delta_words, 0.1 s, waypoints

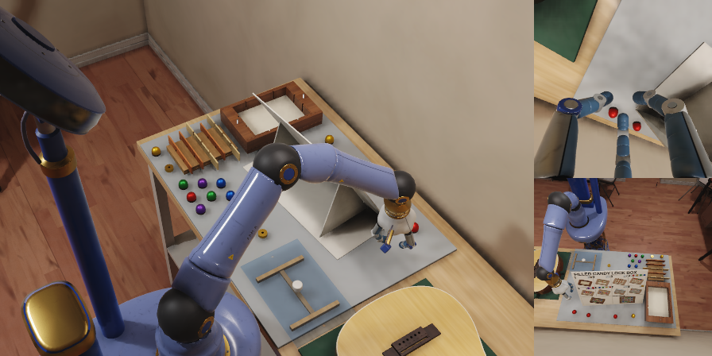R 324 1351 1044, 13 97 20, -60 -8 79, 33, tips 0 -25 147, 21 12 147, -21 12 147. Base. Camera 1441, 0 73 68, 100 0 0

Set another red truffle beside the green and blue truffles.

R right 60 down 10 away 70 tipright 1 open 1t500500500i500500500m500500501 B499500500
